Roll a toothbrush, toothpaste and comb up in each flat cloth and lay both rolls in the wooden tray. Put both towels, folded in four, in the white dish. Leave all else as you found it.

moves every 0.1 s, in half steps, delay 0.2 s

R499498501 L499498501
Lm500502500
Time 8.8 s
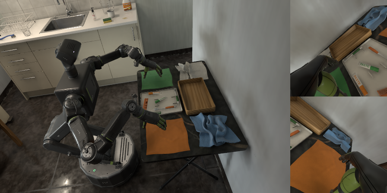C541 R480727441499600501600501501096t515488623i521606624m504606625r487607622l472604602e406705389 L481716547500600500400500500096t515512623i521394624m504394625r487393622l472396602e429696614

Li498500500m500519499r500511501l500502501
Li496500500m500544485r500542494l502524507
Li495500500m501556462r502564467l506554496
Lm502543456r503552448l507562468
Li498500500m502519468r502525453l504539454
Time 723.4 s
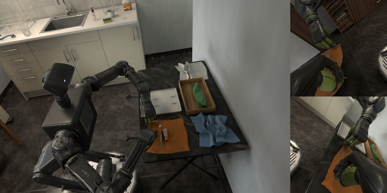C541 R470746427500600500506500600000t515544623i523552625m506551625r490540564l479539558e433706338 L469745466500600500482500598000t516457622i523445624m506446624r490457556l478458551e430697555

R497498500t501500500i500499500m500501500
Rt500491501i501508501m501509501r500500501l500500501
Rt500479502i501516501m500515501
Rt500476501i500519500m500519500r500500502l500500503
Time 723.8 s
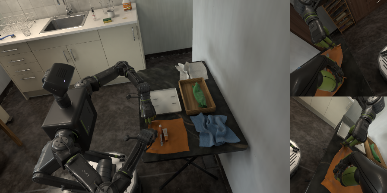C541 R470746427500600500506500600000t515542624i524553626m506553625r490540562l479540556e433706338 L469745466500600500482500598000t516457622i523445624m506446624r490457556l478458551e430697555

Rt500481500m500518500r500500502l500500502
Ri499511499r500500502l500500502
Rr500500502
hold
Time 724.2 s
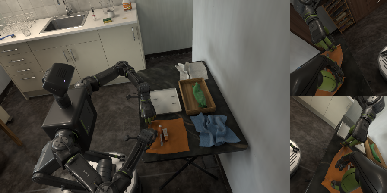C541 R470746427500600500506500600040t515519625i524572626m506575625r490540565l479539559e433706338 L469745466500600500482500598000t516457622i523445624m506446624r490457556l478458551e430697555

hold
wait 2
R497500500
hold
R497502500
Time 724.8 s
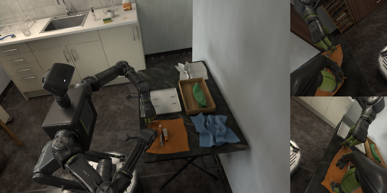C541 R470746427500600500506500600044t515517624i523576625m506576625r490540566l479539559e433706338 L469745466500600500482500598000t516457622i523445624m506446624r490457556l478458551e430697555

R497502500
R496502502
R496504502
R496504502
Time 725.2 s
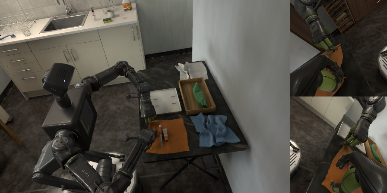C541 R470747427500600500506500600044t515517624i523576625m506576625r490540566l479539559e433706338 L469745466500600500482500598000t516457622i523445624m506446624r490457556l478458551e430697555

R497504500
R497504500
R497506500
R496508502
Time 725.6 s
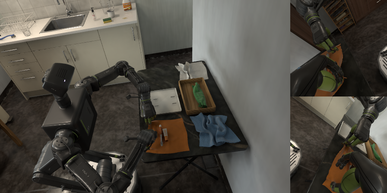C541 R469748427500600500506500600044t515517624i523576625m506576625r490540566l479539559e432707338 L469745466500600500482500598000t516457622i523445624m506446624r490457556l478458551e430697555

R496512502
R494516500
R497516500
R499512499
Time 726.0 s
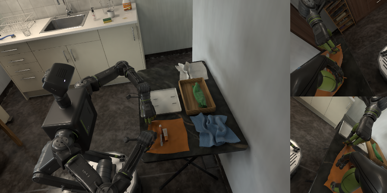C541 R469751428500600500506500600044t515517624i523576625m506576625r490540566l479539559e432708338 L469745466500600500482500598000t516457622i523445624m506446624r490457556l478458551e430697555

R497510500
R497510500
R500508500
hold
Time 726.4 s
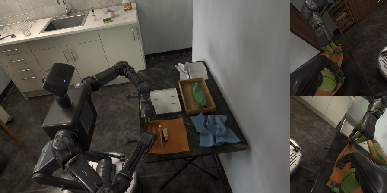C541 R469754428500600501506499600044t515517624i523576625m506576625r490540566l479539559e431709338 L469745466500600500482500598000t516457622i523445624m506446624r490457556l478458551e430697555

hold
Rt499504500i501497500m500497500
R497504500t499506500i500496500m500495500 L499498499t500493498
Ri500496500 L498498496
R497504503t500501500i500500501m500499500
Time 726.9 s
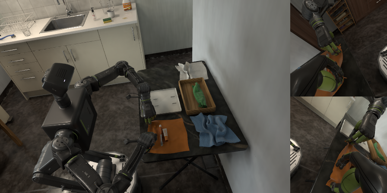C541 R469754428500600500506500600043t515517624i524575625m506575625r490540566l479539559e432709338 L469745466500600500482500598000t516457622i523445624m506446624r490457556l478458551e430697555

Rt501506499i500498500m500498499r500500499 L499500499
Rt501511498i500495499m500496499r500500497l500500497 L499500499i499504499
Rt501514498i499494499m500494499l501500497 L497498497
R497504500t501511498i499494499m500495499r500500497 L498498496
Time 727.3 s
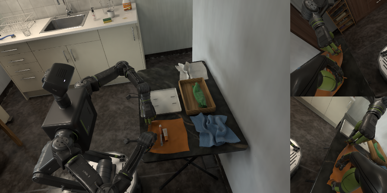C541 R469754428500600500506500600035t515522624i524572625m506571625r490540565l479539559e432709338 L469745465500600500482500598000t516456622i523445624m506446624r490457556l478458551e430697555

Rt501507498i500495499m500495499r500500497l501501498
R497502500t500505499i500495499m500496499l501500498
R499502501i500496500r500500497l500500498 L497500497
Rm500498500r500500497l500500498
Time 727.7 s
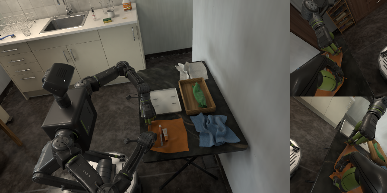C541 R469754429500600501506499600015t516535622i523566624m506565623r490540562l479540556e432710339 L469745465500600500482500598000t516457622i523446624m506446624r490457556l478458551e430697554

Rt500503500i500497500m500497500l500500498 L498498496
R499500499i500497500m500497500r500501497l500501498
Rt500503500i500497500m500497500l500501498 L500498497
R499500501t500503500i500497500m500497500 L500500497
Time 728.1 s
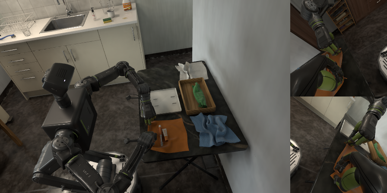C541 R469754429500600501506499600009t516538622i523562624m506561623r490540559l479540553e432710339 L469745464500600500482500598000t516457622i523446624m506446624r490457556l478458551e431697554

Ri500497500m500497500r499501499l500501499
Rt500503499i500497499
Rt500504499i500497500m500497500r499502499l500501499
Ri500497500
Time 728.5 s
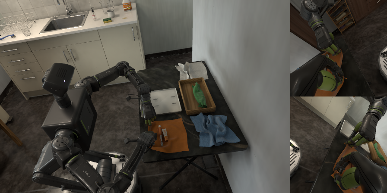C541 R469754429500600501506499600003t516541622i523559624m506558623r490541557l478541551e432710339 L469746464500600500482500598000t516457622i523446624m506446624r490457556l478458551e431698554

hold
Rt500504499i499496499m500497499 L499498499
hold
Rt500505499
Rm499497499 L497498500
Ri500496499
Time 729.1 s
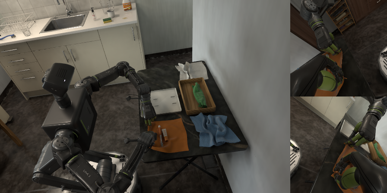C541 R469754429500600501506499600000t515542622i523557624m506556624r490543556l478542551e432710339 L469746464500600500482500598000t516457622i523446624m506446624r490457556l478458551e431698553

Rt501506498m500496499
Rm500496499
hold
Ri499495499
R497500500
hold
R499498499t500507498m500496499
R499494499
R499490499m500496498
R500488500t501508497i499495498m500495498 L500498500
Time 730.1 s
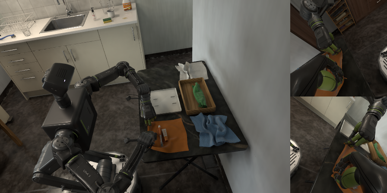C541 R469754429500600500506500600000t516541623i523556625m506555624r490543556l478542551e432709339 L469746464500600500482500598000t516457622i523446624m506446624r490457556l478458551e431698554

R501484501 L500496500
R504480501 L500496500
R506478500 L501496499
R506478500 L501496499
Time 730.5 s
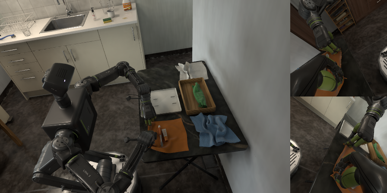C541 R469751429500600500506500600000t516541623i523556625m506555625r490543556l478542551e433708339 L469746464500600500482500598000t516457622i523446624m506446624r490457556l478458551e431697554

R506478500 L503496500
R508480500 L503496500
R510480501500498500500 L506492500500502500500
R510480501 L508486500500504500500
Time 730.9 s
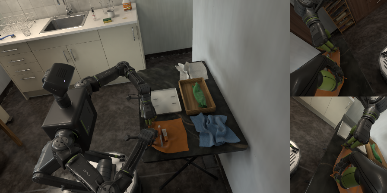C541 R471747429500600500506500600000t516541623i523556625m506555625r490543556l478542551e434707340 L470745464500600500482500598000t516457622i523446624m506446624r490457556l478458551e431697553

R514480500500498500500 L514482500500504500500
R514480500 L517480499500504500500
R517482499500496500500 L517480499500504500500
R517486499 L517482499500504500500
